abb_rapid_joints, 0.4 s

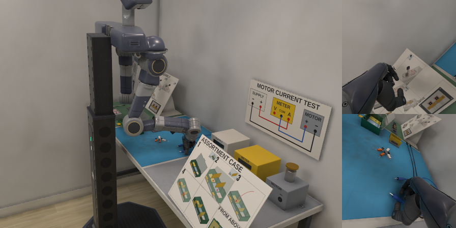R joints -5 -15 16 96 42 -78 -88, 302 -160 -1, -1 0 -100, 34 94 0, 13, tips 17 27 106, 17 67 107, 7 44 74, -10 40 66, -21 39 60. L joints 62 9 -1 123 38 -90 -51, 360 444 261, 26 22 -94, -96 4 -26, 12, tips 17 -28 106, 17 -66 108, 6 -43 74, -10 -41 66, -22 -39 59. Torso joints 698. Base. Camera -425 -1477 811, 40 84 -36, 91 -42 4
T_ROB_R: MoveAbsJ [-4.7,-15.1,16.4,95.9,41.6,-78.4,-88.4], vmax, fine, tool0;
T_ROB_R: g_MoveTo 13.2;
T_ROB_R: Set_thumb [17.4,27.0,106.3];
T_ROB_R: Set_index [17.3,66.5,107.4];
T_ROB_R: Set_middle [6.6,43.9,73.9];
T_ROB_R: Set_ring [-9.8,39.9,66.2];
T_ROB_R: Set_little [-21.1,39.5,59.6];
T_ROB_L: MoveAbsJ [62.3,8.5,-1.5,123.0,38.2,-90.2,-50.9], vmax, fine, tool0;
T_ROB_L: g_MoveTo 12.1;
T_ROB_L: Set_thumb [16.9,-27.6,106.2];
T_ROB_L: Set_index [17.3,-66.2,108.0];
T_ROB_L: Set_middle [6.4,-43.1,74.4];
T_ROB_L: Set_ring [-9.8,-40.7,65.6];
T_ROB_L: Set_little [-21.5,-39.1,59.2];
Set_torso [697.9];
Set_base [0.0,0.0,0.0];

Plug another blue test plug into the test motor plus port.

T_ROB_R: MoveAbsJ [-4.7,-15.0,16.4,95.0,41.7,-77.8,-89.1], vmax, fine, tool0;
T_ROB_R: g_MoveTo 9.7;
T_ROB_R: Set_thumb [17.4,31.0,106.3];
T_ROB_R: Set_index [17.4,63.3,108.1];
T_ROB_R: Set_middle [6.6,44.0,74.0];
T_ROB_R: Set_ring [-9.9,39.9,66.3];
T_ROB_R: Set_little [-20.8,39.5,59.7];
T_ROB_L: g_MoveTo 12.5;
T_ROB_L: Set_thumb [17.3,-26.8,106.9];
T_ROB_L: Set_index [17.8,-66.8,108.1];
T_ROB_L: Set_middle [6.4,-43.2,74.6];
T_ROB_L: Set_ring [-10.0,-40.2,66.1];
T_ROB_L: Set_little [-21.1,-39.7,58.6];
Set_base [0.1,0.1,0.0];
